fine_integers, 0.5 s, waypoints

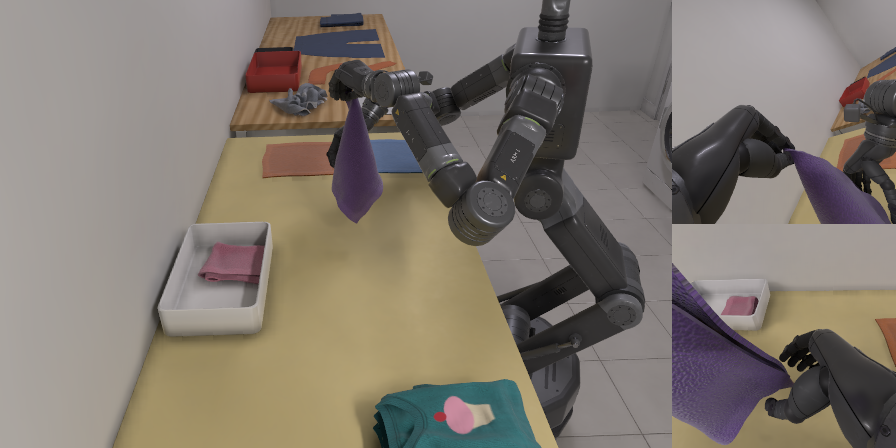R 456 162 171, -23 60 -77, 97 18 -15, 55, tips 15 12 124, 21 81 125, 4 82 125, -13 82 122, -28 85 109. L 435 233 387, 52 -43 -74, -58 46 -67, 0, tips 16 -41 125, 21 -55 127, 4 -44 123, -13 -47 122, -27 -49 109. Base. Camera 32 1433 823, 29 -80 -53, -94 -33 -3
45583,16217,17071,-16506,-18712,-4167,5470,1524,1197,12420,2143,8136,12519,400,8198,12519,-1299,8195,12183,-2783,8464,10943,43477,23270,38677,-11551,24124,-9394,0,1616,-4144,12474,2111,-5469,12687,374,-4387,12327,-1293,-4712,12177,-2718,-4915,10917,0,0,0

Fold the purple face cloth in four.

45559,16219,17069,-16485,-18715,-4182,4998,1524,1697,12420,2143,7736,12519,400,7798,12519,-1299,7795,12183,-2783,8164,10943,43421,23285,38742,-11543,24130,-9392,0,2072,-8036,10235,1881,-2753,11405,545,-3680,11879,-1291,-4755,12173,-2797,-4965,10914,0,0,-3
